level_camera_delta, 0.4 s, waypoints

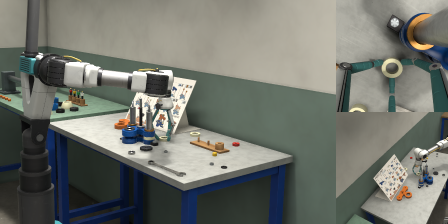R -8 630 2395, 0 100 0, -60 0 80, 47, tips 0 -30 199, 27 15 199, -26 15 199. Base. Camera 644, 0 21 98, 100 -1 0

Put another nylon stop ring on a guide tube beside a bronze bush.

R500487500500500500483t500511497i486492496m514492496 B500500500
